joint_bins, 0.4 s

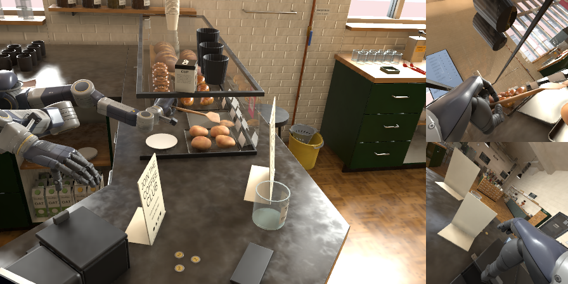R joints -6 109 61 100 -56 -99 -68, 457 -472 201, 36 -11 -93, 88 -29 38, 96, tips 15 -12 123, 21 106 124, 4 106 125, -13 107 122, -28 104 102. L joints -6 94 -116 28 23 -91 99, 758 221 97, 42 70 -58, -28 -50 -82, 1, tips 18 -34 108, 19 -55 110, 7 -45 63, -10 -43 55, -22 -42 50. Torso joints 491. Camera 645 -1258 750, 17 86 -49, 98 -17 5

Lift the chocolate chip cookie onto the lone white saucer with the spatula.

128 128 128 128 128 128 128 255 128 128 128 128 128 128 128 128 128 128 128 128 128 128 128 128 126 122 130 121 129 125 0 128 128 128 128 128 128 128 128 128 128 128 128 128 128 128 128
